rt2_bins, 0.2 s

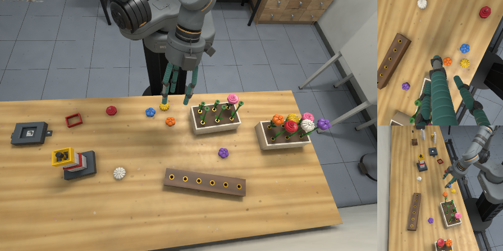R 426 3 205, 29 -17 -94, -46 -89 2, 66. Base. Camera 764 -32 730, -40 12 -91, 10 99 9

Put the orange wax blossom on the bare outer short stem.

0 130 119 92 106 133 159 123 128 128 128
